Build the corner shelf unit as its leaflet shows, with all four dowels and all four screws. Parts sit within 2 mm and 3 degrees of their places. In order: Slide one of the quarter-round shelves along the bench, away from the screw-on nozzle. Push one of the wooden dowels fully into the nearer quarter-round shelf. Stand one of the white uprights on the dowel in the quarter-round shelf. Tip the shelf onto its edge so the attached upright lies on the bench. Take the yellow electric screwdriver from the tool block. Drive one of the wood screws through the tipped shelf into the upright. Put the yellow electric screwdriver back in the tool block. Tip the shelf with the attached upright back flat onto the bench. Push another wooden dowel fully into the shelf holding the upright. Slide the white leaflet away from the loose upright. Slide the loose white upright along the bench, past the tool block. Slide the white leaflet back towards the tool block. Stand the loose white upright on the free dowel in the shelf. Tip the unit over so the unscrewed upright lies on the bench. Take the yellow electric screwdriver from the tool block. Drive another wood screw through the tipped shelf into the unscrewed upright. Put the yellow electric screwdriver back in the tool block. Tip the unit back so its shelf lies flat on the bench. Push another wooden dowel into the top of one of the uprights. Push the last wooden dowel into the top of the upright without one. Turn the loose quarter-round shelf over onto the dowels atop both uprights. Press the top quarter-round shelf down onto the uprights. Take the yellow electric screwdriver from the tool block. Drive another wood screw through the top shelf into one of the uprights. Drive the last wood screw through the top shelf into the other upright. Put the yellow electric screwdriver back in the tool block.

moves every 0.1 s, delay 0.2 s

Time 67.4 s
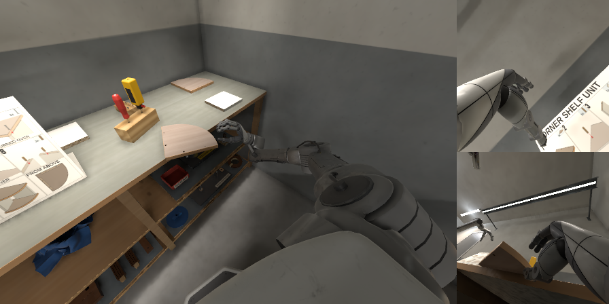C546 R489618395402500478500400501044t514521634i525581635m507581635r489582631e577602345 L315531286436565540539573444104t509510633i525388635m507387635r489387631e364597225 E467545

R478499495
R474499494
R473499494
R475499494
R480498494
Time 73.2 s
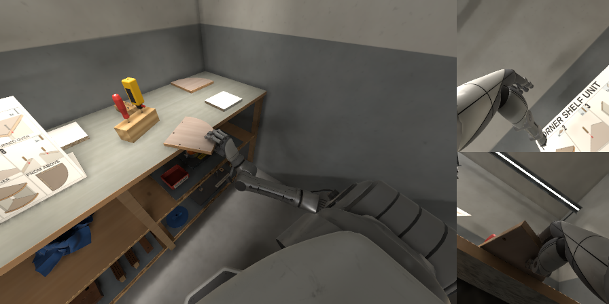C546 R477617385419500559500400500012t516537634i523564635m507565635r489565631e589629309 L315531286436565540539573444104t509510633i525388635m507387635r489387631e364597225 E467545

R498499496500516501500t503537482
R497499497500515500500t503537482i497482492
R497498498500515500500t503537482
R497499499500515501500t503537482
R497499499500516501500t503537482e464512475
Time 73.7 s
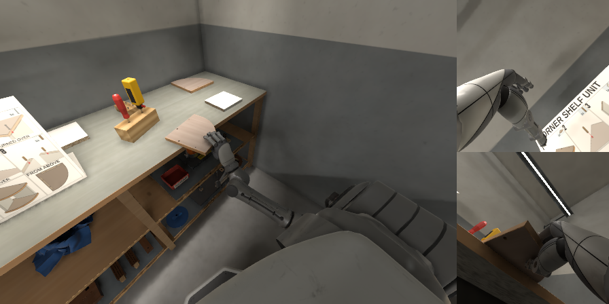C546 R476616385441500580499400500012t516537634i526564635m507565635r489565631e573643288 L315531286436565540539573444104t509510633i525388635m507387635r489387631e364597225 E467545

R496499499500515500500t503537482e468508482
R496499500500514500500t503537482e473506488
R496499501500514501500t503537482e476504494
R495499502500514501500t503537482e479503499
R495499502499513500500t503537482e482501502
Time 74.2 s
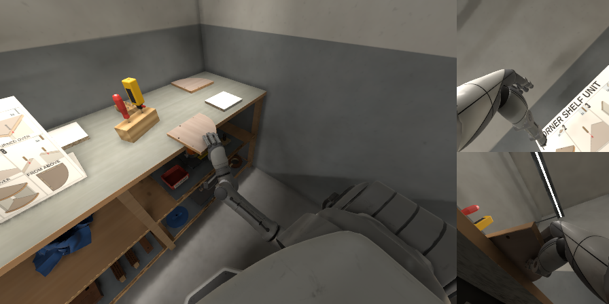C546 R475617385461500592500400500012t516537634i526564634m507565635r489565631e560647279 L315531286436565540539573444104t509510633i525388635m507387635r489387631e364597225 E467545

R496500502499512500500t503537482e484500504
R496499502500511500500t503537482e486500507
R497499503500511500500t503537482e487500509
R497499503500511500500t503537482i496483493e486499509
R497499503500510500500t503537482
